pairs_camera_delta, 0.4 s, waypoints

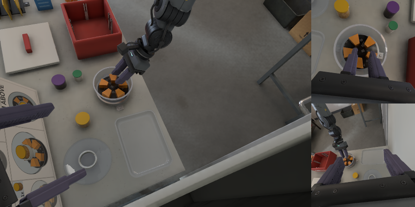R -137 56 292, 56 -18 81, 49 86 -15, 94. L -127 -93 718, -65 54 54, -40 -84 36, 28. Camera 1497, 16 -44 -88

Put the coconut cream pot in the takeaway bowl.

R: position x=-1 y=+0 z=+0 rotation rx=+0.0 ry=-0.1 rz=+0.0 | L: position x=-82 y=-28 z=-18 rotation rx=-1.9 ry=-3.9 rz=+2.2 grip=+20
